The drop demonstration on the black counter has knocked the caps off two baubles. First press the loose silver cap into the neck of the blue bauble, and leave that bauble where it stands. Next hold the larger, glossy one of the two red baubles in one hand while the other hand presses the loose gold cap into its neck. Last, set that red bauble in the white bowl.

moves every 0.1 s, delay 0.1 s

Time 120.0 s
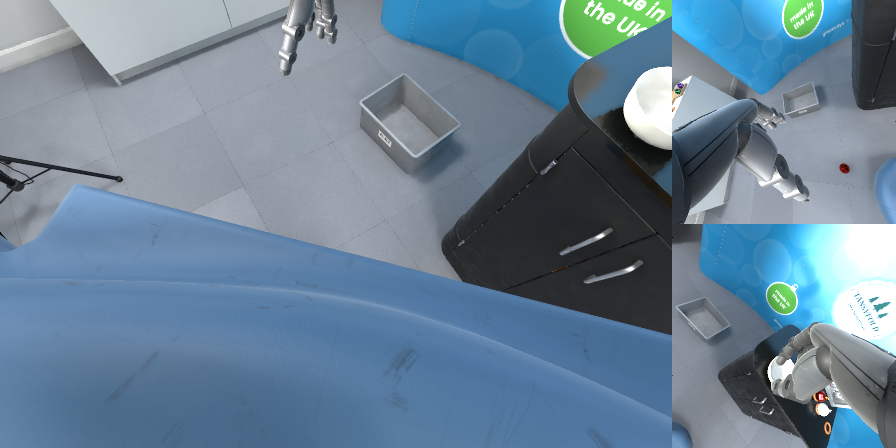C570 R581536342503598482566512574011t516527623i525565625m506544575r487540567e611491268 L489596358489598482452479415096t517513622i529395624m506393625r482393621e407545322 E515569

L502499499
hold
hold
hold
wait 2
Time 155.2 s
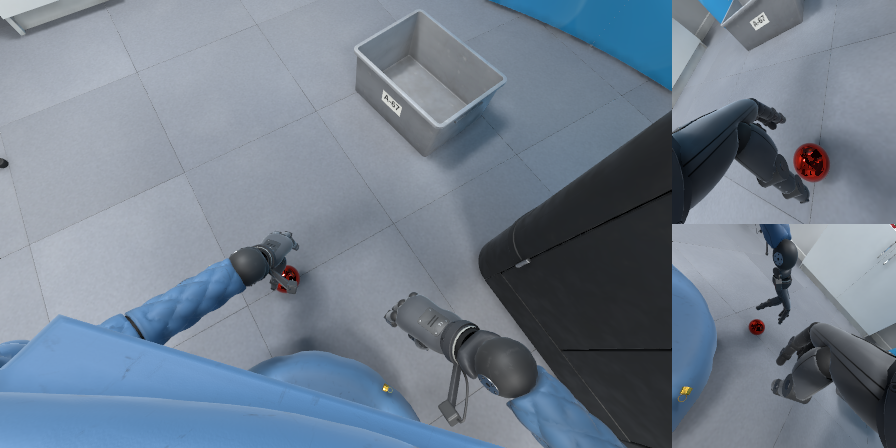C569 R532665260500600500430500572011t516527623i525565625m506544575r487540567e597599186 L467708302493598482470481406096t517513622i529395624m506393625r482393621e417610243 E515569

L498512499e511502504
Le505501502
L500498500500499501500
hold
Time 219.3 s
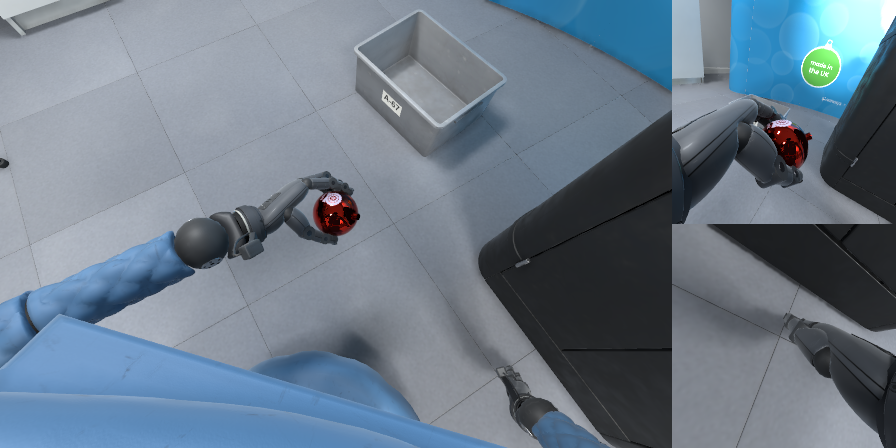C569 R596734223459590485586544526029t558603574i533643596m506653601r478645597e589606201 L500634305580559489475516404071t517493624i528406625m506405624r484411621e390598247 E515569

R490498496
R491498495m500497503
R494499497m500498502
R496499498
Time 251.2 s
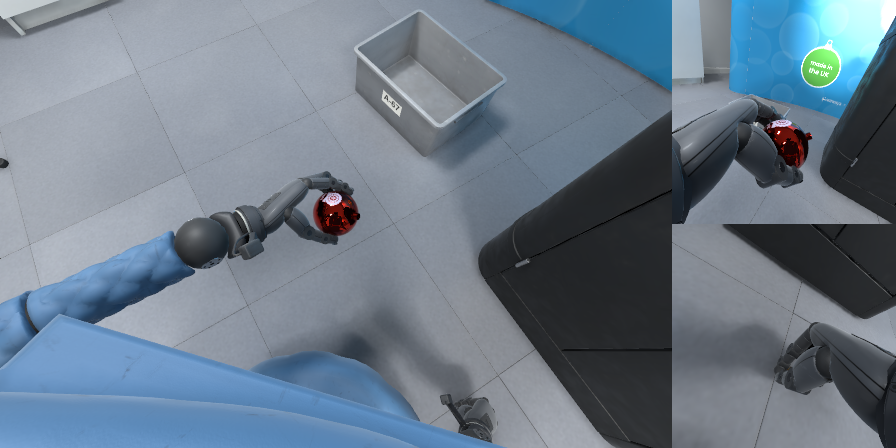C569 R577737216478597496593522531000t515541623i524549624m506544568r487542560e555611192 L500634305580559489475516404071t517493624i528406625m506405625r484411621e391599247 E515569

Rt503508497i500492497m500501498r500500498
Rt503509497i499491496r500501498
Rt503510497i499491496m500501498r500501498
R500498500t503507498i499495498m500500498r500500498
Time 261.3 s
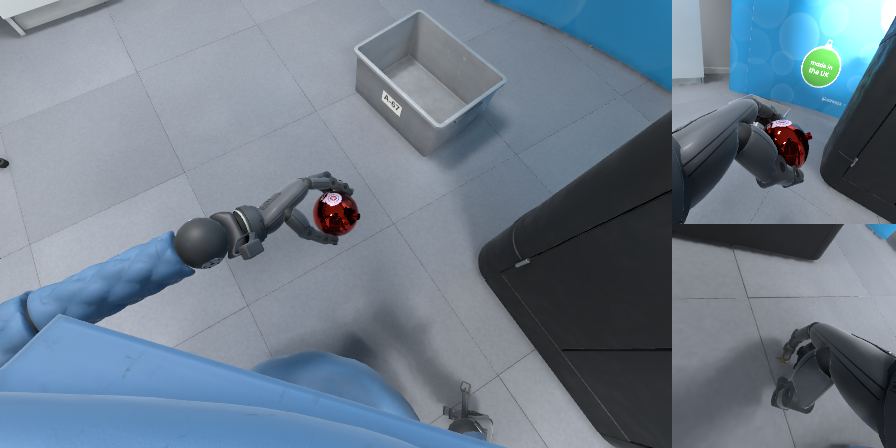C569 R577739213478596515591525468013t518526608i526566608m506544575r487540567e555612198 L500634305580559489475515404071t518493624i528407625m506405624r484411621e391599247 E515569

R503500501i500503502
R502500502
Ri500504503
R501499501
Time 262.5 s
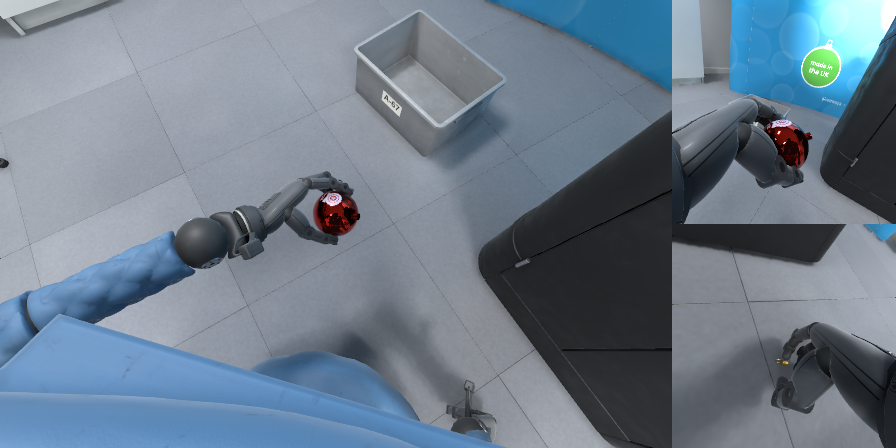C569 R579739213479597515592525468013t518526608i526568609m506544575r487540567e556612198 L500634305580559489475515404071t518493624i528407625m506405624r484411621e391599247 E515569

R499489501 Lt502463493m499513499
R504487501i500498499
R509487502i500497498
R511488504i500497498
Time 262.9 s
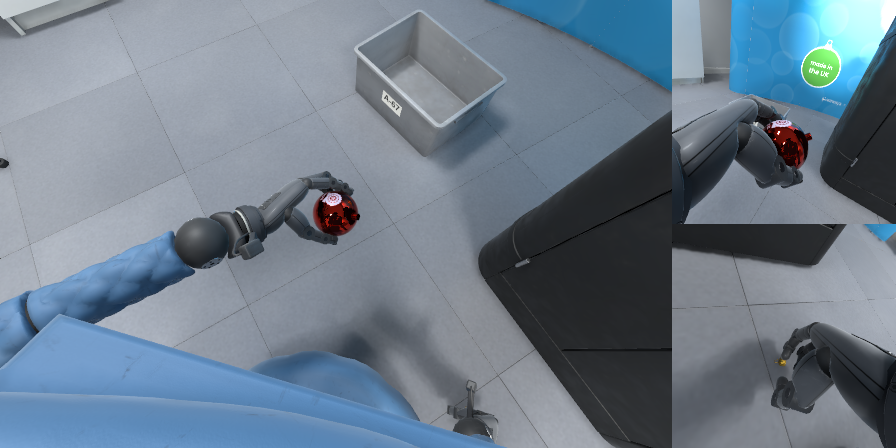C569 R579735213478596515591526468015t518526608i526570611m506544575r487540567e552611191 L500634305580559489475516404071t516493623i528407625m506405624r484411621e391599247 E515569

R510489504
R506493502
hold
hold
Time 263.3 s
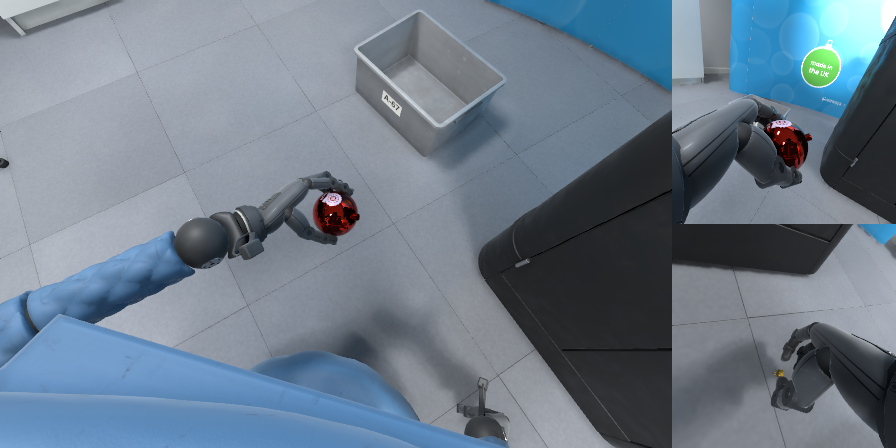C569 R583731215478596515591526468013t518526608i526567609m506544575r487540567e552610186 L500634305580559489475516404071t515493623i528407625m506405624r484411621e391599247 E515569

Lt505463493m499514499
Rt499498503i500504506
Rt499488512i501516514
Rt499474516i502529515
Rt500468511i502529508
Ri502522501
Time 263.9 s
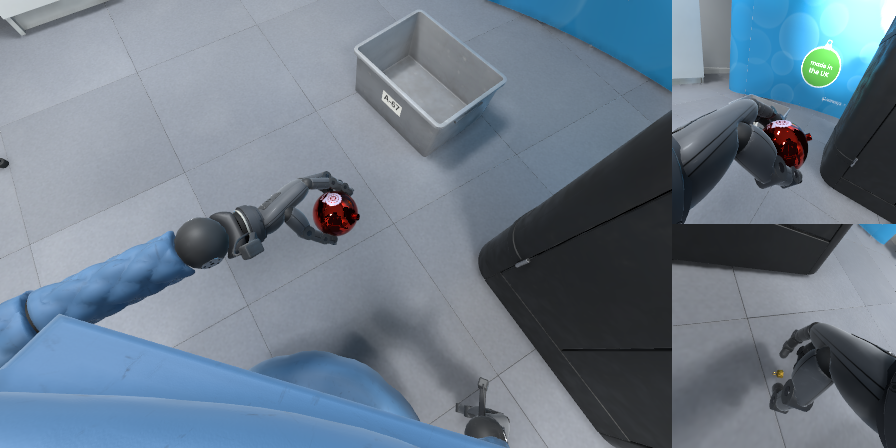C569 R583731215478596515591526468033t516514619i527584623m506544575r487540567e552610186 L500634305580559489475516404071t516493623i528407625m506405624r484411621e391599247 E515569

Rt501486498
Rt500493498 Lt506463493m499513499
Rt500496499
hold
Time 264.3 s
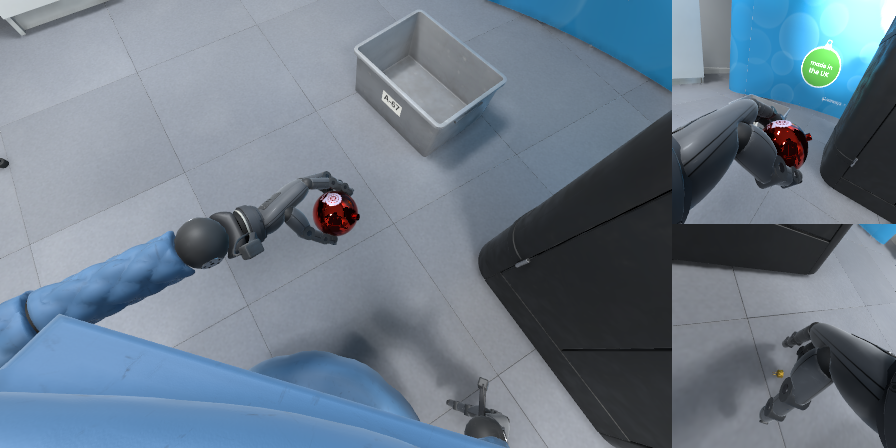C569 R583731215478596515591526468068t517489622i529604624m506544575r487540567e552610186 L500634305580559489475516404071t516493623i528407625m506405624r484411621e391599247 E515569

hold
hold
R500499500500501500500t500503501i500497501
R500499499500502500500t500508502i499491501
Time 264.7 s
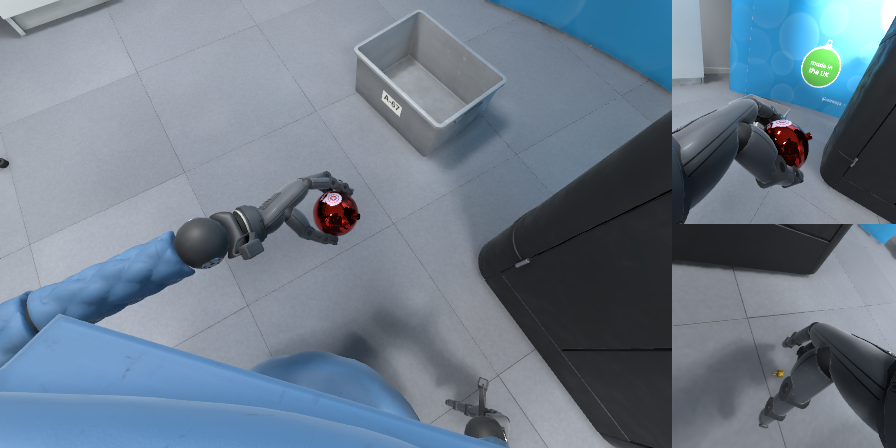C569 R583731215478596515591526468070t517487622i529604624m506544575r487540567e552610186 L500634305580559489475516404071t517493623i528407625m506405624r484411621e391599247 E515569

R500499499501502500500t500511502i499489501
R500500499501502500500t500511501i499490500
R500500499500503500500t500512500
Rt500510500i500494499
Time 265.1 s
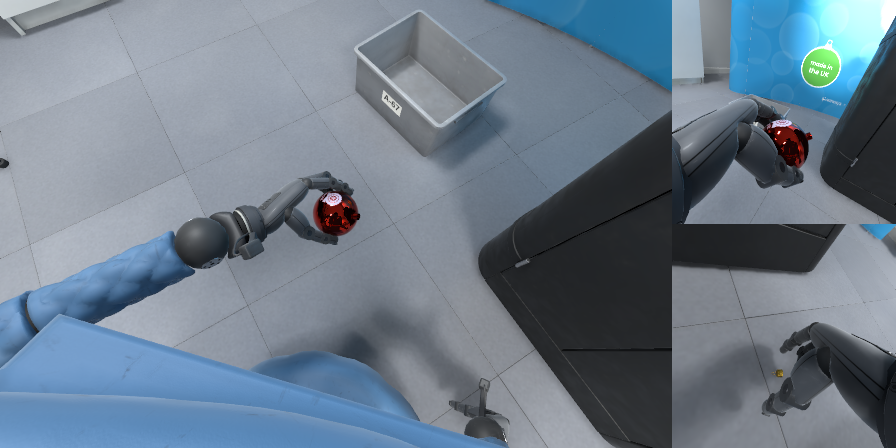C569 R583732215479596516590526465051t517499624i528591626m506544575r487540567e551610186 L500634305580559489475516404071t517493623i528407625m506405624r484411621e391599247 E515569

R500499500500502500500t500510499i499491499
R501499500501503500500t500511500i499490500
R500499499t500510500i499489500
R500500499500502499500t500510500i499488500
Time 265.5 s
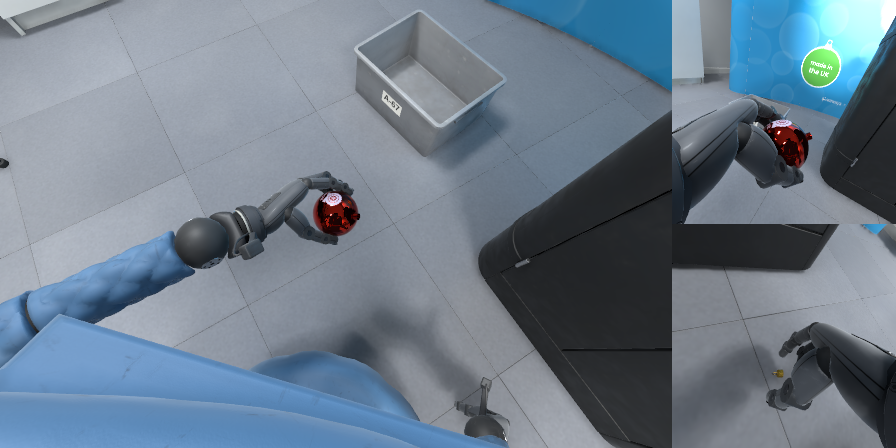C569 R583732215479596518589526462033t517512624i527581625m506544575r487540567e551610187 L500634305580559489475516404071t517493623i528407625m506405624r484411621e391599247 E515569

R500500499500503499500t500508500i499488500
Rt500507500i499487500
R500499499500502500500t500508500i500494500e504500500
R500499499500502500500t500510500i500493500e505500499
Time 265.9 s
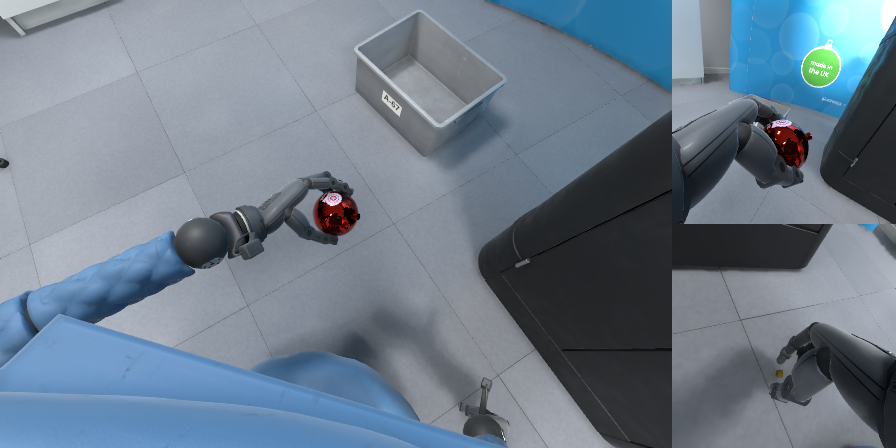C569 R583732214481596519588525459016t517522624i525566625m506544575r487540567e551610188 L500634305580559489475516404071t517493623i528407625m506405624r484411621e391599247 E515569

R501499499500502500500t500501500i500495499m500500499
R500500500501503500500t500504499i499490498m500500498r500500498
R500500500t500503500i500499500m500500499r500500499
R500499499500502500500t500503499i500499499
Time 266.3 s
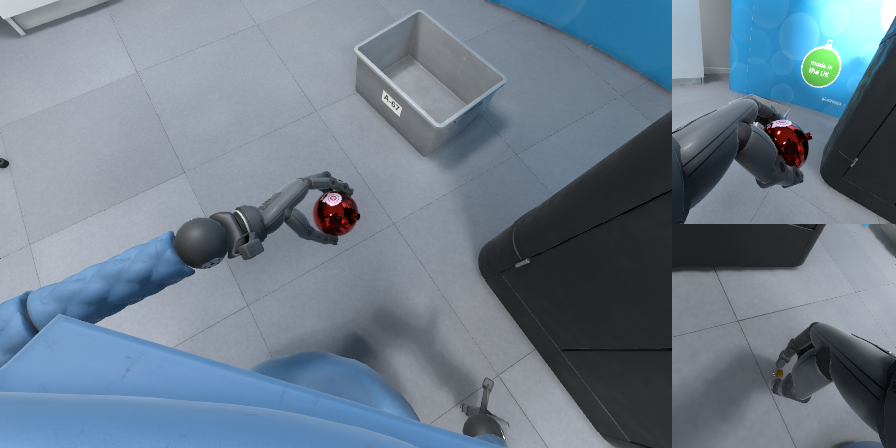C569 R583732214482596520586526456006t517528623i524558624m506544574r487540566e552610187 L500634305580559489475516404071t517493623i528407625m506405624r484411621e391599247 E515569

R500499499500502500500t501507498i500496498m500500499r500500499
R500500500501502500500t499500500i500501500m500500501r500500501
R500500500t500503500i500499500m500500501
R500500500t500506499i500496499m500500498r500500498
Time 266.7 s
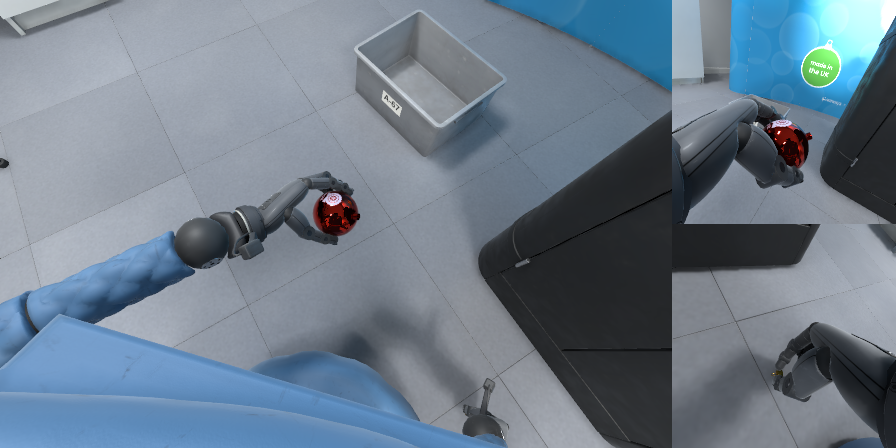C569 R583732214482596521585526454002t517532623i524557624m506544574r487540566e552610188 L500634305580559489475516404071t517493623i528407625m506405624r484411621e391599247 E515569

R500501500t501510497i499491497
R500501500t500498501i501504502m500500501r500500501
R500501500 Lt503463493m499513500
R500501500i501508502
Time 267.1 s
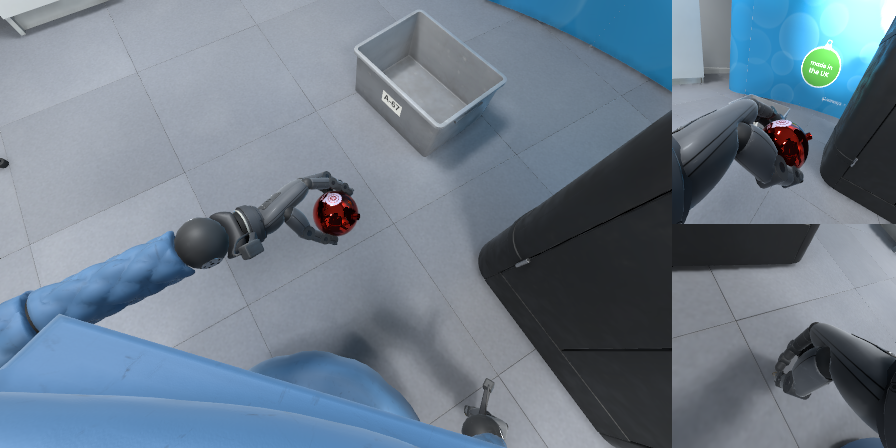C569 R583733214482596521585526454000t517536622i524555624m506544574r487540565e552610189 L500634305580559489475516404071t517493623i528407625m506405624r484411621e391599247 E515569

R500501500
R500501500i500501500
R500501499
R500501500
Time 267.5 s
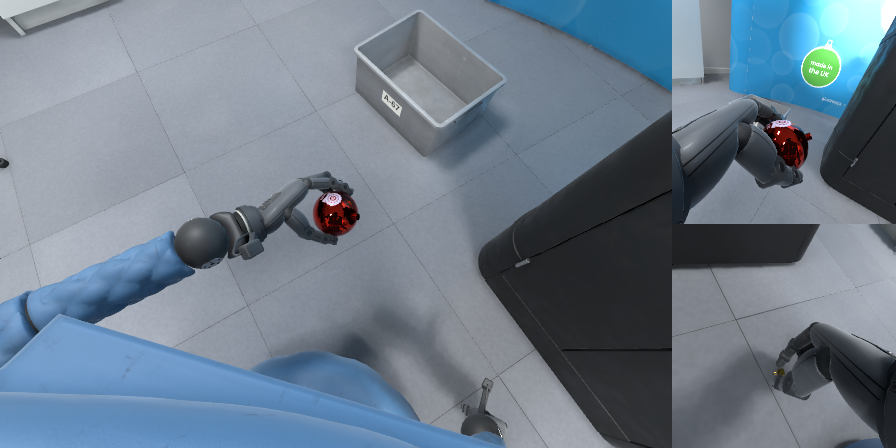C569 R583734214482596521585526454003t517532624i525561625m506544575r487540567e553611190 L500634305580559489475516404071t516493623i528407625m506405625r484411621e391599247 E515569

R500501500
R500501500
R500501500
hold
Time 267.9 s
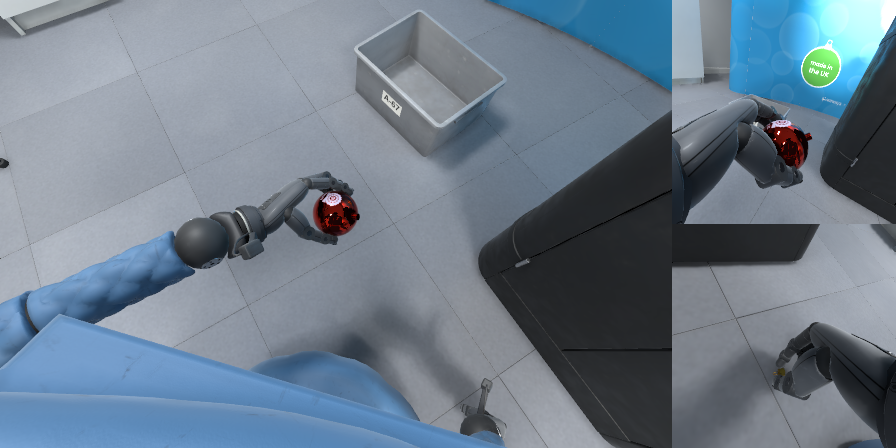C569 R583735214482596521585526454004t517532624i525561625m506544575r487540567e553611192 L500634305580559489475516404071t516493623i528407625m506405625r484411621e391599247 E515569

R500500499
hold
hold
hold
R501500501499496500500
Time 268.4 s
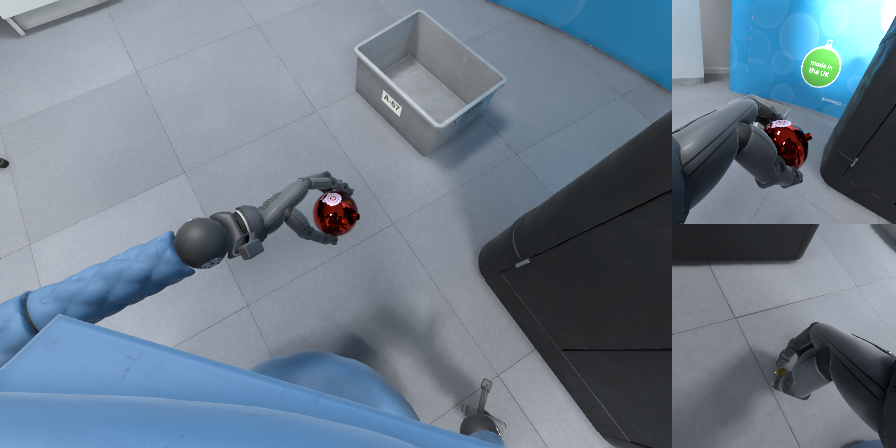C569 R583735214482596521585526454004t517532624i525561625m506544575r487540567e554611193 L500634305580559489475516404071t516493623i528407625m506405625r484411621e391599247 E515569

R501501502499492499500
R501501502499491499500
R500502501499492500500
R501503501499495500500
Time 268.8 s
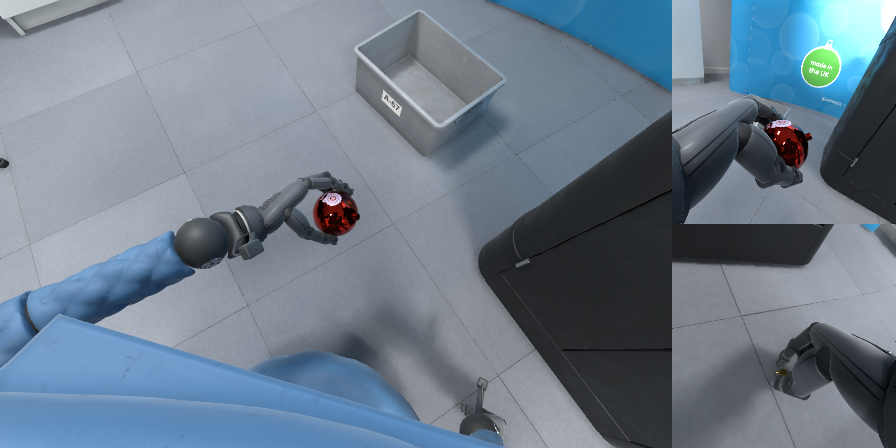C569 R583736214481597518589524461004t517532624i525561625m506544575r487540567e555612194 L500634305580559489475516404071t516493623i528407625m506405625r484411621e391599247 E515569

R500504500500498500500
R500503500
R500502499
hold
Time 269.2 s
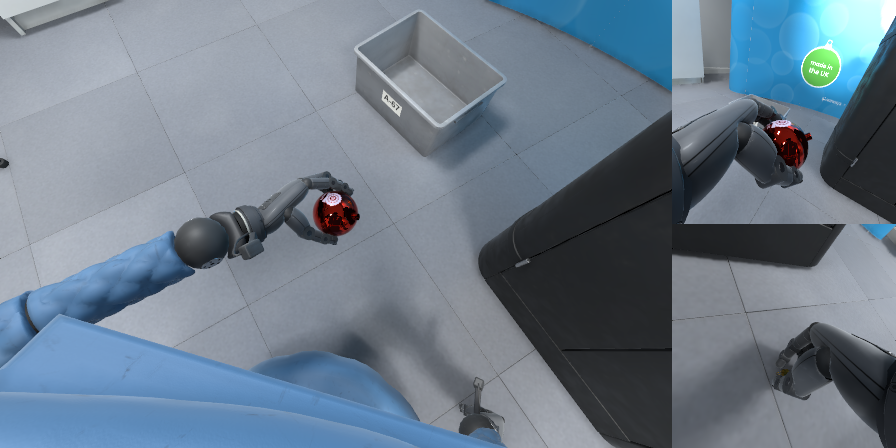C569 R583738214480597516591524466004t517532624i525561625m506544575r487540567e557612198 L500634305580559489475516404071t516493623i528407625m506405625r484411621e391599247 E515569

hold
Ri500501500
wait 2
R498499500500503500500i500501500
R498499500500506500500
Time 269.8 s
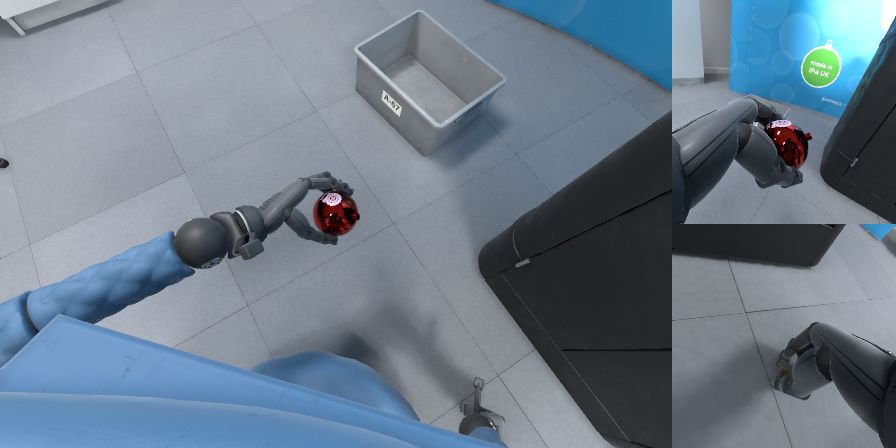C569 R583739214480597516591524465003t517532624i525560625m506544575r487540567e558612199 L500634305580559489475515404071t516493623i528407625m506405625r484411621e391599247 E515569

R498500500500506501500i500501500
R499500500500505501500t500503500i500498500
R498500500500504500500t500505500i500497501
R498501499500504500500t500505500
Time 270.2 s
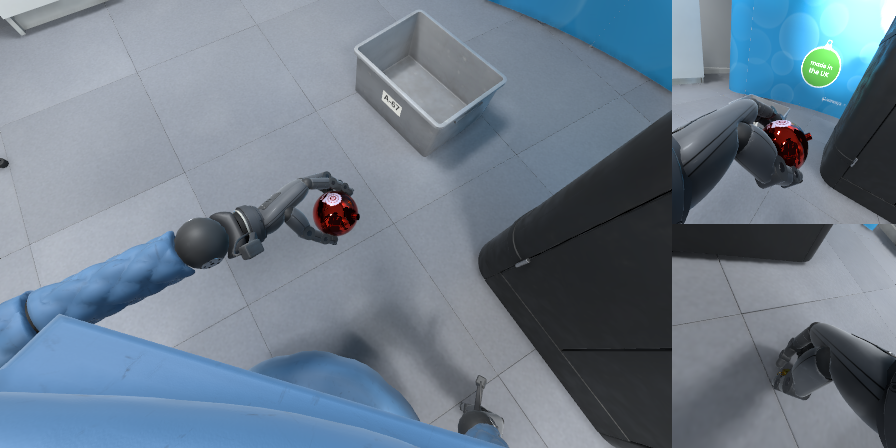C569 R583739215482597518587524458003t517532624i525560624m506544575r487540567e558612200 L500634305580559489475516404071t516493623i528407625m506405625r484411621e391599247 E515569

R497502499500503501500t500505500i500496500 Lt505463493m499514499
R496502500500503501500t500505500i500495500
Rt500505500i500495500
Ri500496500 Lm499513499
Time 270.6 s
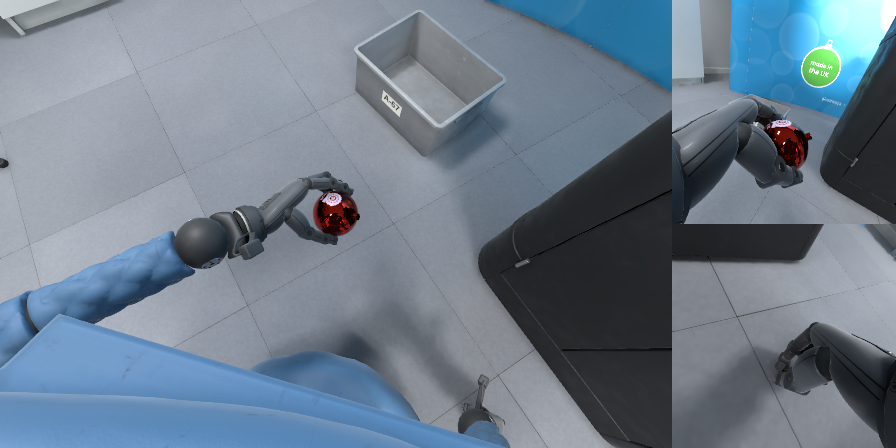C569 R585739214484597519585523453000t517538624i524555625m506544575r487540567e559613203 L500634305580559489475516404071t517493623i528407625m506405624r484411621e391599247 E515569

Rt500503499i500497499
Rt501508497i500493497m500500497r500500498
Rt501512495i499489494r500500497
R495501501t501512496i499488495m500500497
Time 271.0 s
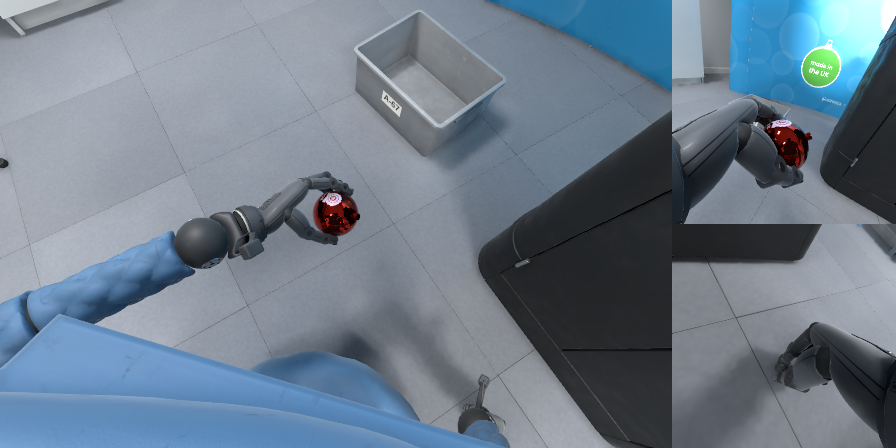C569 R584739214484597519585523453000t517542623i524552625m506544575r487540566e559613203 L500634305580559489475515404071t517493623i528407625m506405624r484411621e391599247 E515569

Rm500500497r500500497
Rm500500497r500500497
Rm500500497r500500497
R500498500t504511496i499491496m500500497r500500497
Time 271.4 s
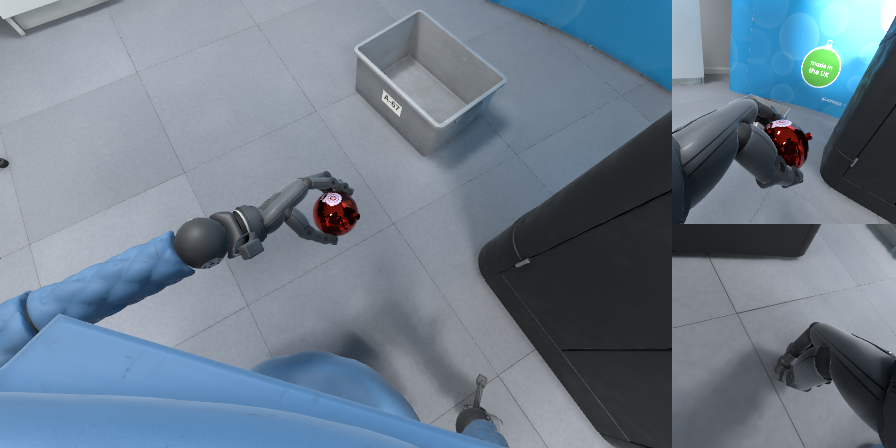C569 R583739214483597519585524453000t514544623i524549623m506544570r487540562e559613204 L500634305580559489475516404071t517493623i528407625m506405624r484411621e391599247 E515569

R500496500m500500497r500500497
R500494500m500500497
R500492500t504503499i500497499m500500497r500501497
R500490500t503501500i500499500m500501498r500501499
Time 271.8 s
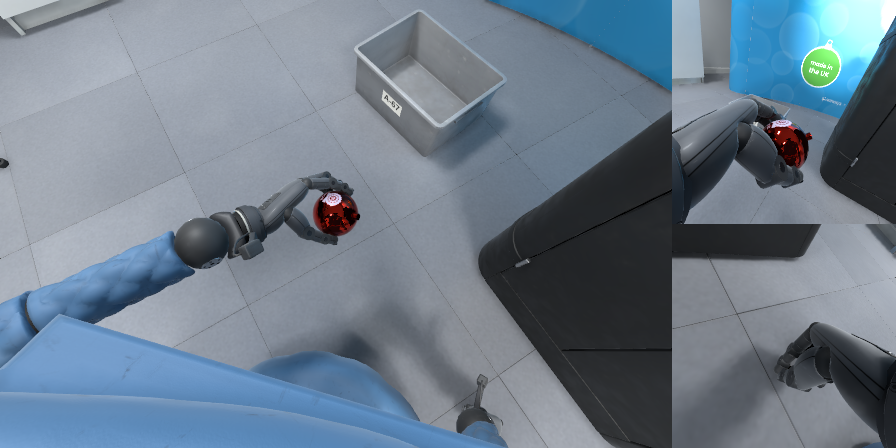C569 R583738214483597519585524453000t514544622i524549624m506544567r487540559e557612200 L500634305580559489475516404071t517493623i528407625m506405624r484411621e390598246 E515569

R500489500t503500500i500499500m500500501r500501500
R500492500t502501499i500499499m500500502r500500502
Rm500499503r500500502
Rr500500502
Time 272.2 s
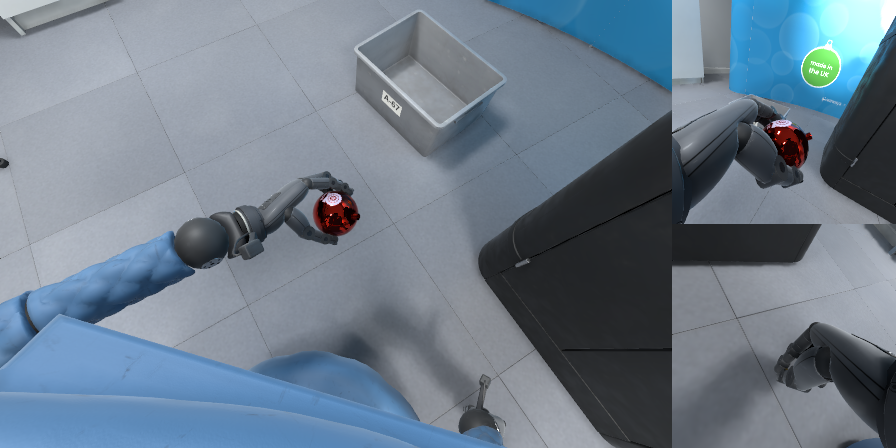C569 R583735215483597519585524453000t514542623i524551624m506544566r487541558e553611193 L500634305580559489475516404071t517493623i528407625m506405624r484411621e391599247 E515569

Ri500499500r500500502
Rm500500501
Rt501497501i500503501m500500502r500500502
Rt501488501i501511501m500500505r500499504
Rt502483501i502516501m500500506r500499505
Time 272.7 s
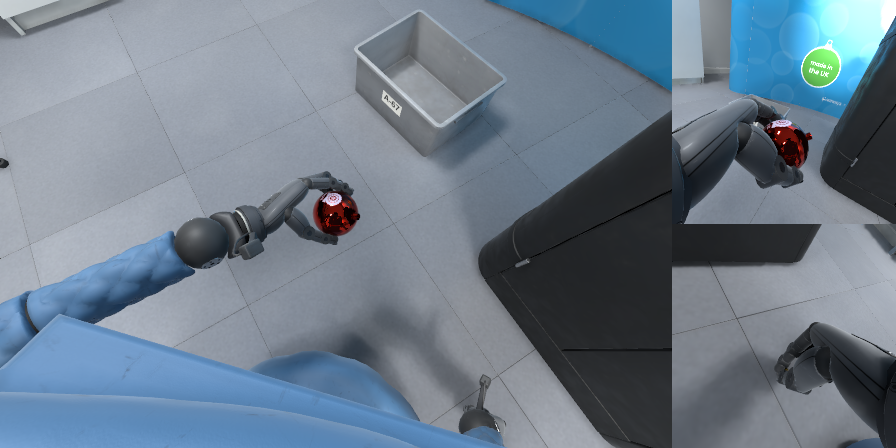C569 R583735215483597519585524453000t514541623i524553625m506544569r487541562e553611193 L500634305580559489475516404071t517493623i528407625m506405624r484411621e391599247 E515569

Rr500499504
hold
Rr500500501
hold
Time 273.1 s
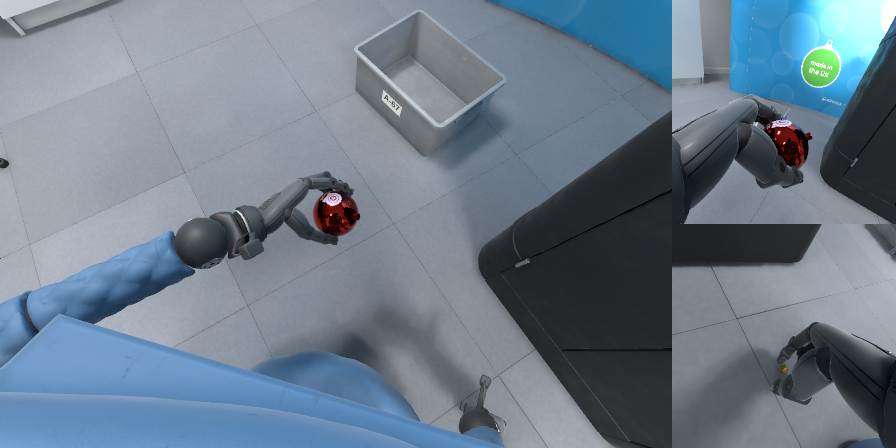C569 R583735215483597519585524453013t516526623i525567626m506544574r487540566e553611193 L500634305580559489475516404071t517493623i528407625m506405624r484411621e391599247 E515569

hold
Rt501501500i500499499
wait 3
R501498499500496500500t500502500i500498500
R501498499499492499500
R501499499497488499500t500507499i499494499m500500498r500500498
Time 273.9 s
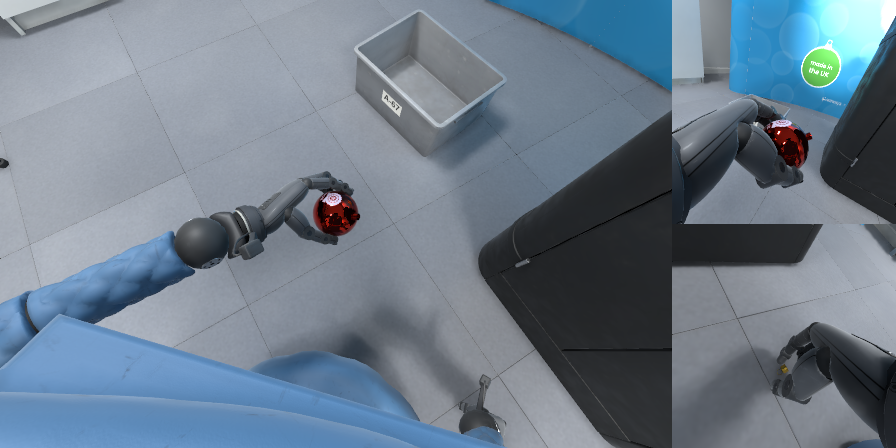C569 R583735214482597518586524455012t517527623i525566625m506544574r487540567e553611193 L500634305580559489475516404071t517493623i528407625m506405624r484411621e391599247 E515569

R502499498497485499500t500501500i500499500m500500501r500500501
R502498498497484499500t500505499i499496499m500500499r500500499
R501498498497484499500t500497501i500502501m500500501r500500501
R502498499497485498500
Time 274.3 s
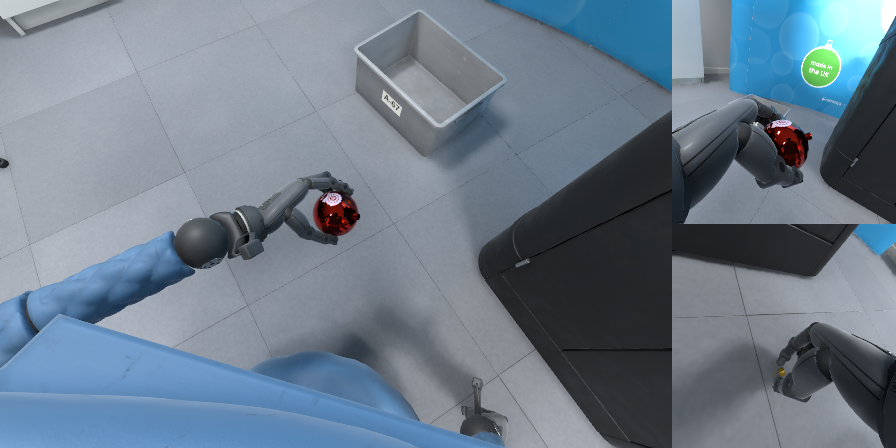C569 R584735213481598510594521473006t517530623i525562624m506544574r487540566e554611191 L500634305580559489475516404071t517493623i528407625m506405624r484411621e391599247 E515569

R502498498497485498500
R501499498497484499500t500499500
R501499498498484499500
R502498498497485498500
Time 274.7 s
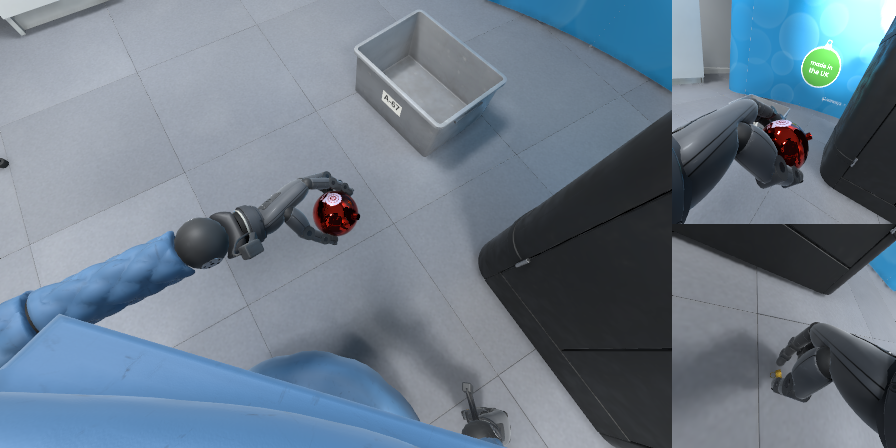C569 R584734213482598500598518496009t517528624i525564625m506544575r487540567e556611189 L500634305580559489475516404071t517493623i528407625m506405624r484411621e391599247 E515569

R502498498497485498500
R501499499497484499500
R501499498497485499500
R501498499498488499500
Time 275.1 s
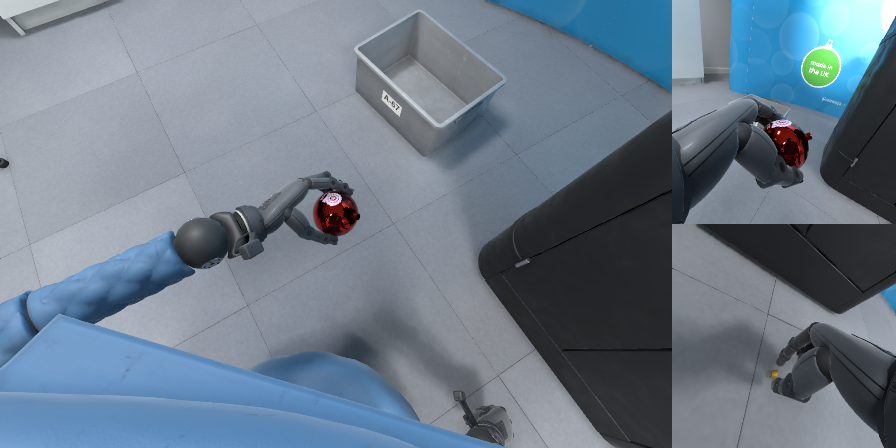C569 R585734211485599492597516519009t517528624i525564625m506544575r487540567e558610187 L500634305580559489475516404071t517493623i528407625m506405624r484411621e391599247 E515569

R501498499499491499500
hold
R500499499500499500500
hold
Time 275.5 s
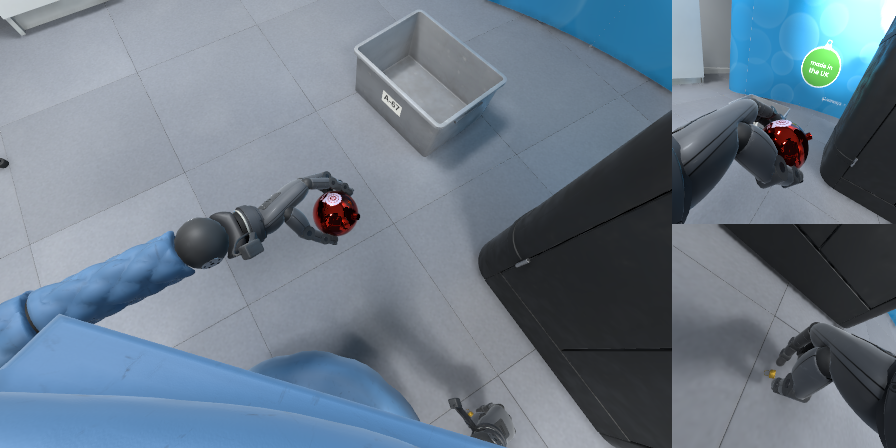C569 R586734211488599487594515532009t517528624i525564625m506544575r487540567e559610186 L500634305580559489475516404071t517493623i528407625m506405624r484411621e391599247 E515569

hold
R500501500500499500500t500501500i500499500
R500503500500498501500t500505499i499495499r500500499
R500504501500497501500t500502500i500499500r500500501
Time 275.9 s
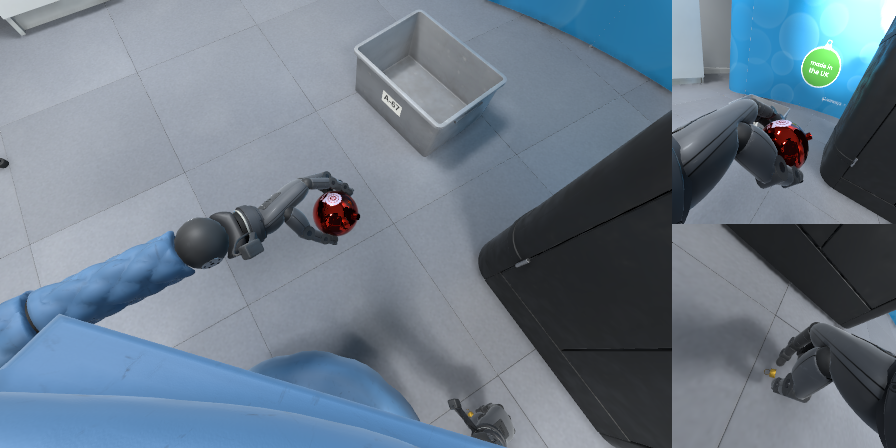C569 R585735211488598487593516533008t517529624i525564625m506544575r487540567e559610187 L500634305580559489475516404071t517493623i528407625m506405624r484411621e391599247 E515569

R500504501500496500500r500500501
R500505500
R500505500
R500504500r500500499
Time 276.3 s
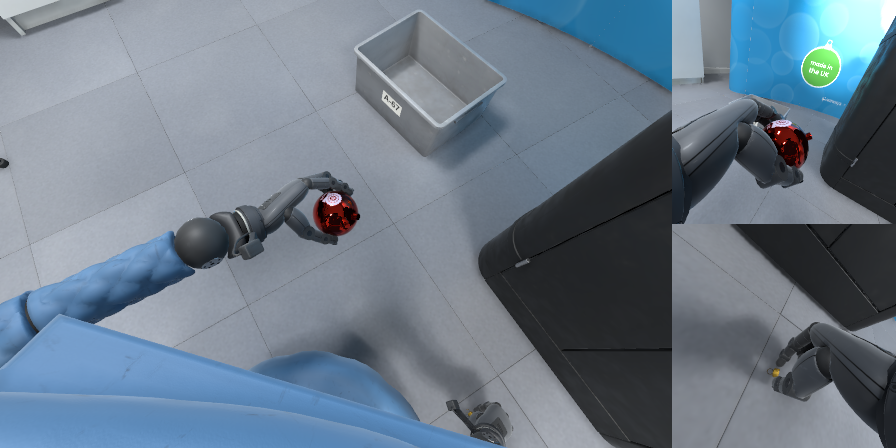C569 R586737211488598487592516537006t517530623i525563625m506544575r487540567e561611191 L500634305580559489475516404071t517493623i528407625m506405624r484411621e391599247 E515569

R500502500
hold
hold
R500500499502501502500
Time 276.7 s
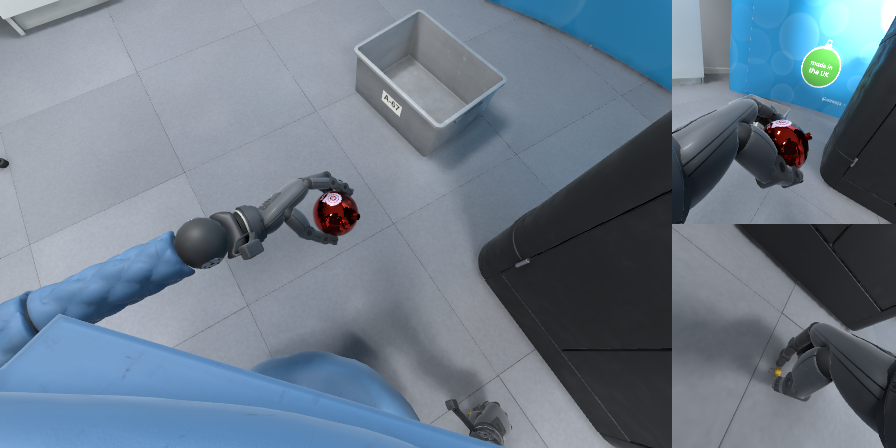C569 R586738211488598487592516537006t517530624i525563625m506544575r487540566e562612196 L500634305580559489475516404071t517493623i528407625m506405624r484411621e391599247 E515569

R501500499504501503500t500503500i500497500
Rt500505500i500495500
R499499499501500501500
R499500499500500501500t500505500i500494500
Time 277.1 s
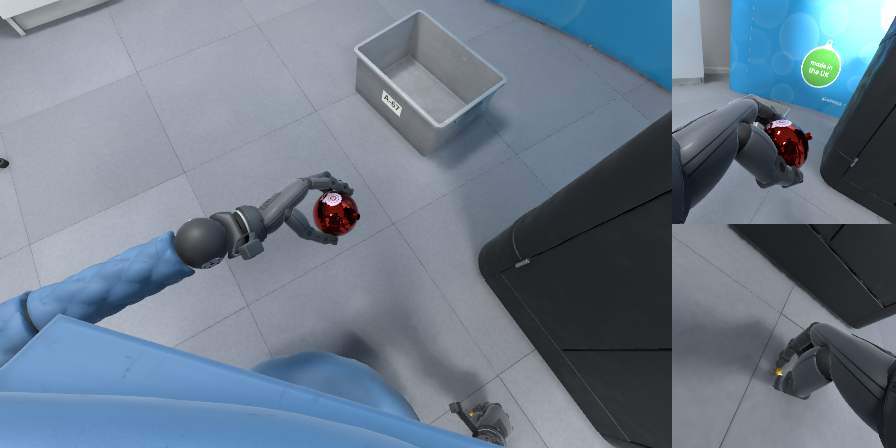C569 R586738211486599491592517536002t517533624i525560625m506544575r487540566e564612196 L500634305580559489475515404071t517493623i528407625m506405624r484411621e391599247 E515569

Rt500501499i500498499
R499499499t501505498i500495498m500500499r500500499
Rt502508497i500495497m500500497r500500497
R499499500t501507498
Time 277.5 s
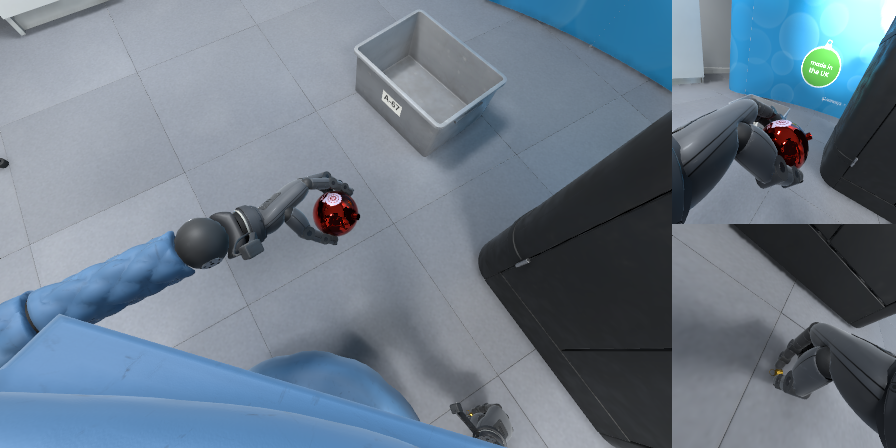C569 R586738210485598490591518536000t517535623i524557624m506544574r487540566e564612196 L500634305580559489475515404071t517493623i528407625m506405624r484411621e391599247 E515569

Rt501505499m500500497r500500497 Lt503463493i498526499m499513499
Rm500500497r500500497
R500500500i500496499m500500497r500500497
Rm500500497r500500497
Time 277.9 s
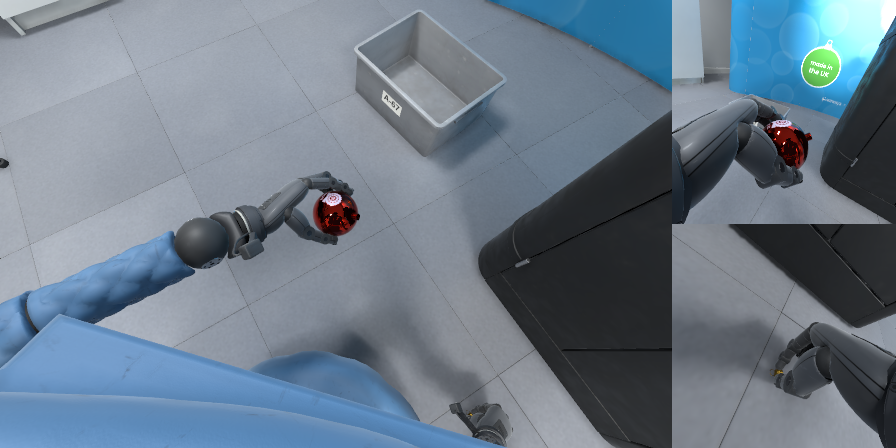C569 R586739211485598490591518536000t516536623i524557624m506544570r487540562e564612196 L500634305580559489475516404071t516493623i528407625m506405624r484411621e391599247 E515569

hold
Rm500500497r500501498
hold
hold
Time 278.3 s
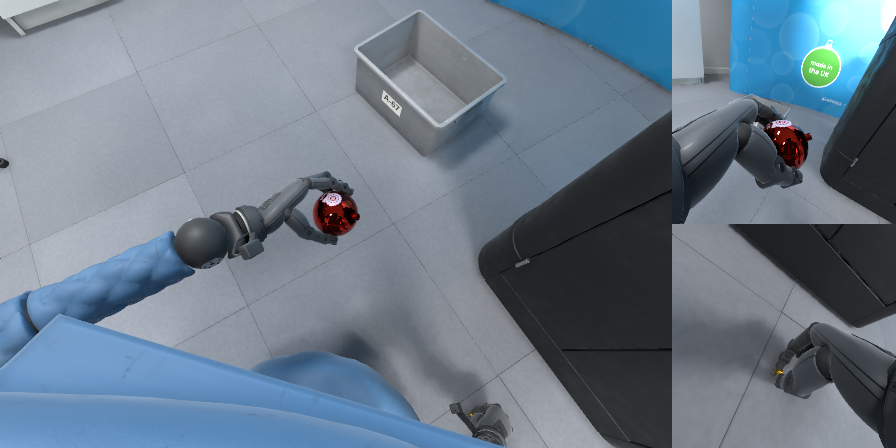C569 R586739211485598490591518536000t516535623i524557624m506544567r487541559e564612197 L500634305580559489475516404071t516493623i528407625m506405624r484411621e391599247 E515569

hold
hold
R499498500
R499497500
R499496500
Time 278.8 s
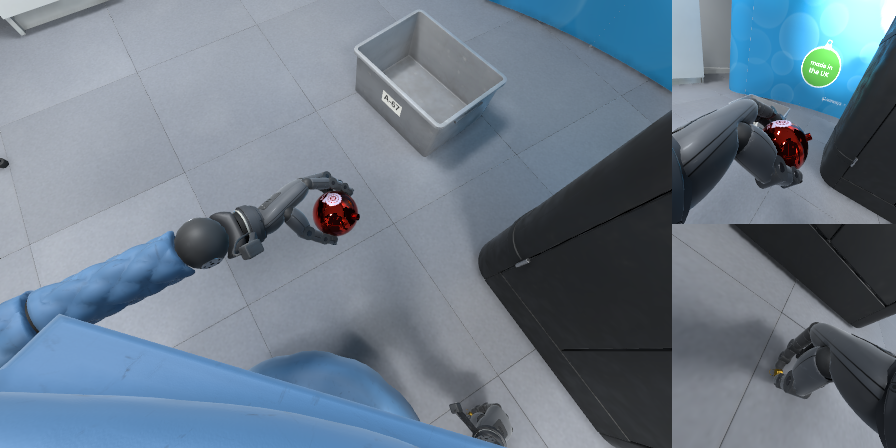C569 R586739211485598490591518536000t516536623i524557624m506544566r487541559e564612197 L500634305580559489475515404071t516493623i528407625m506405624r484411621e391599247 E515569

R500495500
R500495499 Lt505463493i498525499m499513499
R500495500 Lm499513499
R500496500 Lm499513499
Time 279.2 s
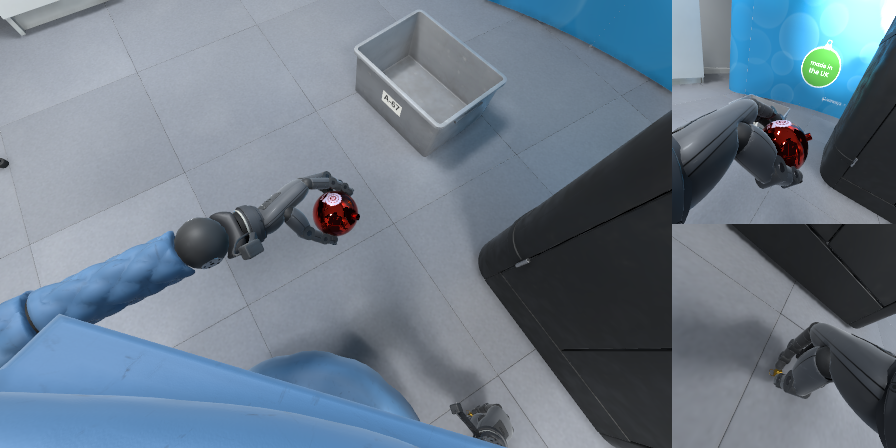C569 R585737211485598490591518536000t516536623i524557624m506544566r487541559e563611192 L500634305580559489475516404071t516493623i528407625m506405624r484411621e390599247 E515569

Lm499513499
Lm499513499
Lm499513499
Lm499513499
Lm499513499
Lm499513499
Lm499513499
Lm499513499
Lm499513500
Lm499513500
